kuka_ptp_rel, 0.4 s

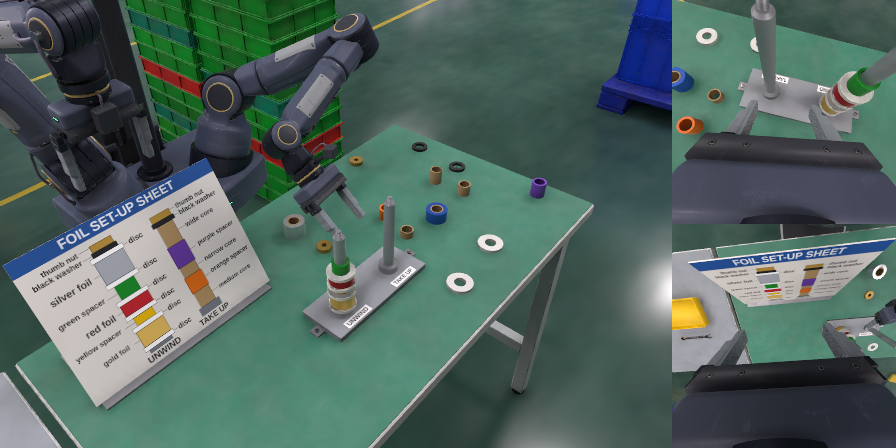R joints 5 2 21 83 -20 101 14, 372 -246 1215, 0 0 -100, 0 100 0, 110. L joints 30 56 61 123 58 -75 105, 512 135 928, 70 12 -71, 17 -98 1, 74. Torso joints 512. Base. Camera 1154 -540 1699, -55 54 -64, 73 68 -4

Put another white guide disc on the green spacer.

R: PTP_REL {A1 0.02, A2 0.03, A3 -0.01, A4 0.07, A5 -0.01, A6 -0.09, A7 0.00}
L: PTP_REL {A1 15.92, A2 -2.58, A3 -0.88, A4 -3.18, A5 -5.19, A6 15.21, A7 -10.37}
